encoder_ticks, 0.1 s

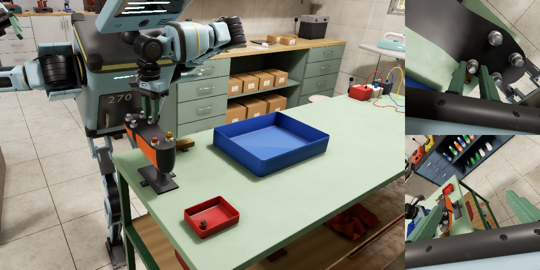R joints 150 114 -28 137 -53 100 59, 202 -403 1181, 86 8 -51, -16 -90 -40, 110. L joints 150 7 -96 100 -64 84 25, 404 -45 975, 0 0 -100, -91 -42 0, 23. Torso joints 322. Base. Camera 1220 -382 1354, -75 49 -45, 53 85 4
3758,3342,1731,3605,1442,3181,2725,110,3749,2125,960,3181,1322,3001,2330,23,322,0,0,2048

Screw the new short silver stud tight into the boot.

3758,3342,1731,3606,1441,3181,2725,110,3763,2124,945,3181,1334,2988,2425,23,322,0,0,2048
